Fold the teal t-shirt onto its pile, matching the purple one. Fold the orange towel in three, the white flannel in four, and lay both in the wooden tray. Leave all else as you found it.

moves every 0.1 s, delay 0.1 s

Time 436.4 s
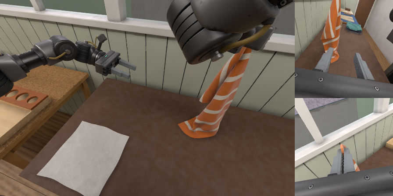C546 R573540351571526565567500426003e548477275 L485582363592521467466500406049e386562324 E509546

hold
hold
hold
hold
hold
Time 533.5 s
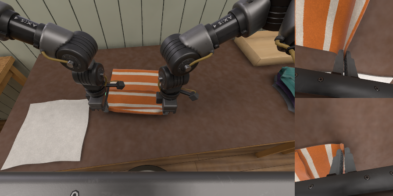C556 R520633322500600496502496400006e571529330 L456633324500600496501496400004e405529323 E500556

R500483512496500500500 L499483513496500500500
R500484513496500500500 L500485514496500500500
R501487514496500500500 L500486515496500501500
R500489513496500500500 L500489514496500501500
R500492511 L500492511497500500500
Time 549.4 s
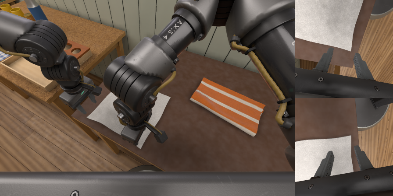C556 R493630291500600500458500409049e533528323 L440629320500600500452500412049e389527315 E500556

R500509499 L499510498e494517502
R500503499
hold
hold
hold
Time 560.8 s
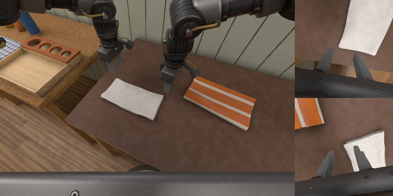C556 R524619343500600500450500413046e579524327 L461620370500600500457500410046e422527327 E500556

R503500500500501500500 L483500495500497500500 B500500482
R502500500 L482500494500496500500 B500500481
R502500499 L480499494500496500500 B500500480
R502500499 L478499493500496500500 B500500479
L478500493500496500500 B500500479
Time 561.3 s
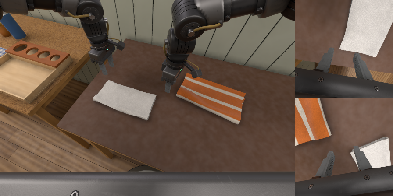C556 R525620342500600500449500414046e580524327 L452619367500600500462501407046e413526325 E500556

R501500500500501500500 L478500492499496500500 B500500478
R502500499 L477500491499495500500 B500500477
L476500490500495500500 B500500476
R502499499 L476500490500495500500 B500500476
L476499489500495501500 B500500476
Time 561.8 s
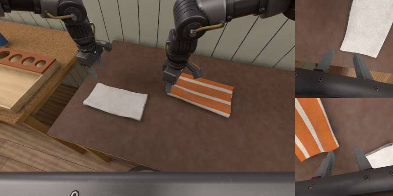C556 R526620342500600500449500414046e581524327 L440620363501600500470500405046e401526321 E500556

L475500488500495501500 B500500476
L475500488500495500500 B500500476
L475500488500495500500 B500500476
R500500500 L475499487500495500500 B500500476
L476500486500495500500 B500500476
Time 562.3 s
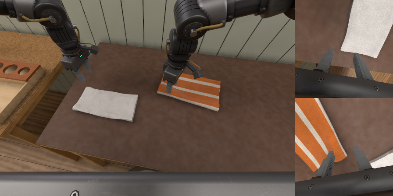C556 R526619342500600500449500414046e581524327 L428620357500600500479500402046e389526315 E500556

L476500486500495500500 B500500476
L477500486499495500500 B500500477
R499500500 L477499486499495500500 B500500477
L477500486500495500500 B500500478
R499500500 L478500485500495500500 B500500479
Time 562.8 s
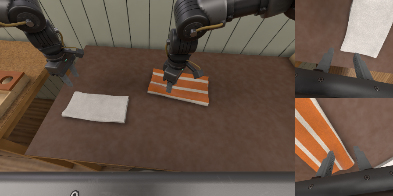C556 R526620342500600500449500414046e581524327 L416619349500600500487500401046e378527307 E500556

R498500500 L479500485500495500500 B500500480
L480500485500495500500 B500500480
R498500500 L481500486500496500500e485499484 B500500481
R499500500500499500500 L482500486500496500500 B500500482
R498499500 L483499486500496500500 B500500484
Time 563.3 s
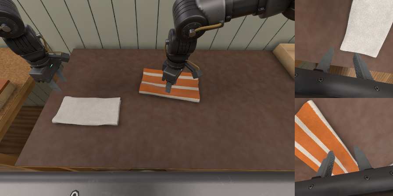C556 R525619342500600500449500414046e580524327 L405619342500600500496500400046e369527298 E500556

R498499501 L484499486500496500500 B500500485
R497500501 L485500487499496500500 B500500486
R497500500500499500500 L486500489499497500500 B500500487
R497500500 L488500490500497500500 B500500489
R497500501 L489500490500497500500 B500500491
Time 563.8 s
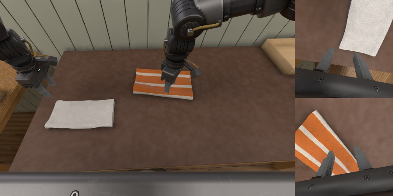C556 R524619343500600500450500413046e578524328 L398619335500600500502500400046e362528290 E500556

R497500501 L490500490 B500500492
R497500500500499500500 L491500492500498500500 B500500493
R498500500 L493500493 B500500494
R498500500500499500500 L495500494500498501500 B500500496
R497500500 L496500495
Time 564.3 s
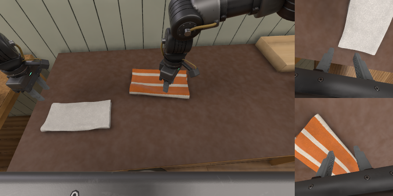C556 R523619343500600500451500413046e577525328 L393619331500600500506500400046e358530285 E500556

R496500500500499500500 L496500496500499500500
R497500501 L496500497
R498499501
R499500500
R500500500
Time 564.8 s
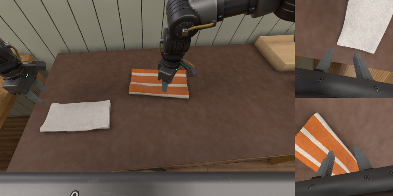C556 R521619343500600500452500412046e575525328 L392619330500600500507500400046e357530284 E500556

hold
hold
R502499501500496500500 L500501499500497500500
R505499503500491500503 L500501498500493500500
R509498506501486500500 L500502497499489499500
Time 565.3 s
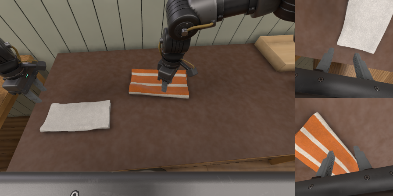C556 R522619344500600500455500411046e576524328 L392620329500600500510500400046e357530284 E500556

R511498507501482501500 L501503496499486499503
R512497508501480501500 L500503495499485499500
R512497508501480500500 L500503495500485500500
R511497508501481500500 L500503496500485500500
R511497507501480500500 L500503496499485499500
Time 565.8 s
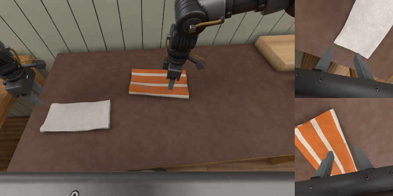C556 R527618347499600501486501401049e580523327 L392621327501600499534499406049e356532282 E500556

R511497507501480501500e507493496 L500503496499485499500
R512498508501480500503 L501503496500485499500
R511498508500481500500 L501503495500485500503
R511497507500481500504 L500503495499485499500
R511497508501481501500 L500503496499486499500
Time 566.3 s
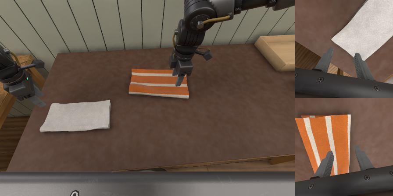C556 R533617351498600501521502402053e584520325 L392623325503600499558498418049e354534281 E500556

R512497508501481501500 L500503496499486499500e498501497
R512498507501481500500 L501503496500485500500e498501497
R511497507501480500500 L500503496500485500500e498502497
R511497507501480501500 L500504496499485499500e498503497
R511497508501481501503 L500504496499485499503
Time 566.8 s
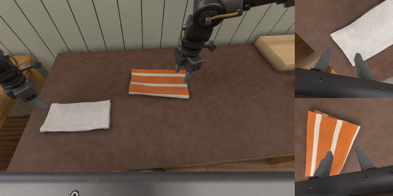C556 R538616355496600502553503415053e588518324 L392624323504600499577496436052e353536279 E500556

R512498508501481500500 L500503496499485499500
R511497508501480500504 L501502496500485499503
R511497507501480500500e508501498 L500503495500485499500
R511497507501481500500e509503499 L500504495499485500500
R512498507501481501500 L500503496499485500500
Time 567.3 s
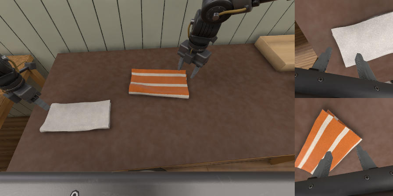C556 R544614359495600502579505439057e592518323 L392626321506600499591494459056e352537277 E500556

R511498508501480501500 L501503497499486499500
R512498508501480500500e507504499 L501503496499485499503
R511497507500481500503e505505500 L500503496500485499500
R511497507500481500500 L500503496500485499500
R511497507501481500500 L500503496499486499500
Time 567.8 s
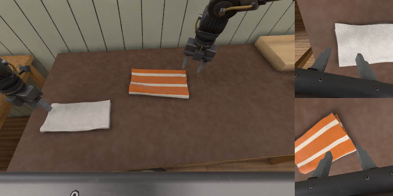C556 R550613363494600501595506469057e595518322 L392628319508600500599492485059e350539275 E500556

R510498507501482501500e505501499 L500503496499487500500
R509498506501484501500e507506500 L500503497500488500500
R507499504501488500500 L501502498500491500500
R505499503500492500500 L501501498500494499500
R503499502500496500500
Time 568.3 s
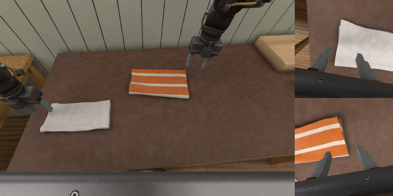C556 R554612366493600500600507497060e597519322 L392629318508600501600492505059e349541273 E500556

L499500499500499500500
hold
hold
hold
L501505500
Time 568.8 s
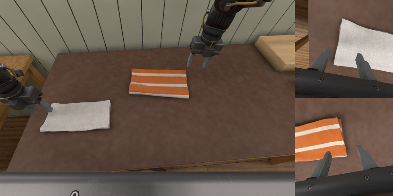C556 R555612367493600500600507499060e597519322 L392629317509600501599491507059e349541273 E500556

L502512500
L503520500
L504524500
L504523500
L503520500e501514505
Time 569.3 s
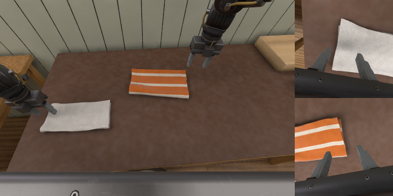C556 R555612367493600500600507499060e597519322 L393638317509600501599491507059e351545276 E500556

L502515500e501514503
L502511500
L501505500
hold
L500501499
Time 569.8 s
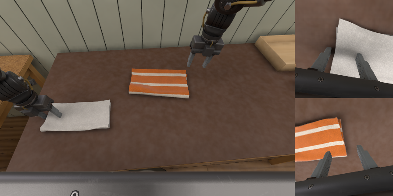C556 R555611367493600500600507499060e597519321 L394643318509600501599491507059e351548277 E500556

hold
hold
L501501500500500500493
L502501500500500499487
L503501500
L502501499499500499493
